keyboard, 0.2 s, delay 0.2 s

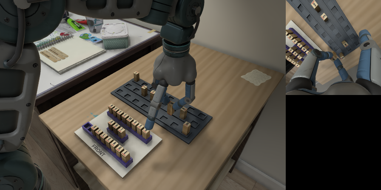R 70 389 422, 0 100 0, 79 0 -61, 11, tips 0 -15 157, 105 0 152, 0 15 157, -106 0 152. Base. Camera 499, -2 65 76, 100 3 0

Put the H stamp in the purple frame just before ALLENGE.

> a48 s4 q17 x11 index -2 0 1 ring 3 0 1
